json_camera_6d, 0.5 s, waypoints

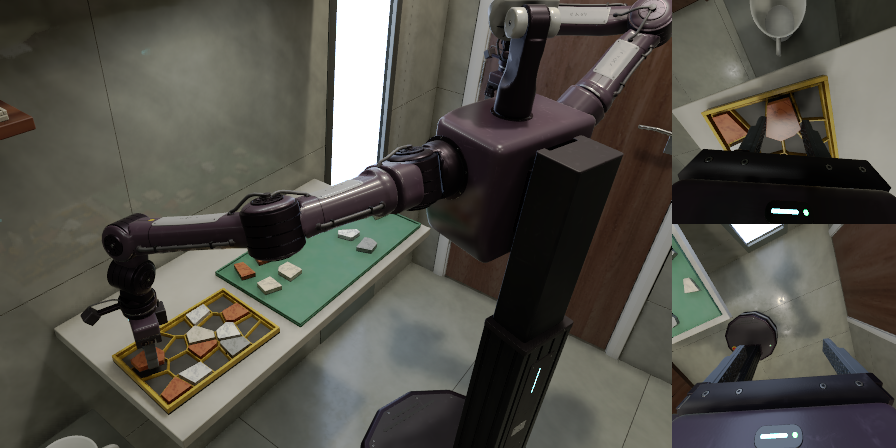R 468 -316 1549, -3 83 56, 82 -29 48, 110. L -382 263 1119, -4 82 56, -47 -51 72, 49. Base. Camera 908, 3 -83 -56
{"right": {"position": [0.468, -0.316, 1.549], "rotation": [-0.564, -0.480, 0.672, 0.825, -0.294, 0.483], "gripper": 0.110}, "left": {"position": [-0.382, 0.263, 1.119], "rotation": [-0.884, 0.236, -0.403, -0.465, -0.514, 0.721], "gripper": 0.049}, "base": [0.000, 0.000, 0.000]}

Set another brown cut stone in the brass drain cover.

{"right": {"position": [0.468, -0.316, 1.549], "rotation": [-0.564, -0.480, 0.671, 0.825, -0.293, 0.484], "gripper": 0.110}, "left": {"position": [-0.381, 0.262, 1.119], "rotation": [-0.885, 0.235, -0.402, -0.464, -0.514, 0.721], "gripper": 0.041}, "base": [0.000, 0.000, 0.000]}
